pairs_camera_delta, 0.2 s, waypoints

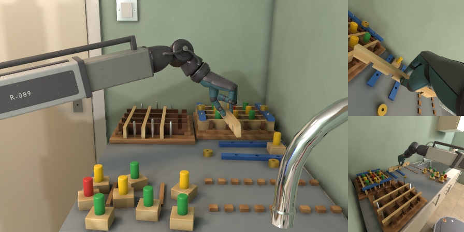R 163 -14 1005, 19 94 28, 98 -18 -7, 0, tips 15 36 122, 17 58 122, 7 32 70, -8 29 64, -17 31 56. Base. Camera 1338, 1 -96 -29

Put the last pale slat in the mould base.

position x=-31 y=-13 z=+44 rotation rx=+0.0 ry=-0.4 rz=+1.4 thumb thumb_x=+4 thumb_y=+16 thumb_z=-7 index index_x=+2 index_y=-13 index_z=-4 middle middle_x=+0 middle_y=+0 middle_z=+0 ring ring_x=+0 ring_y=+0 ring_z=-1 little little_x=+0 little_y=+0 little_z=+1 | base forward=+0 left=+0 turn_left=+0.0
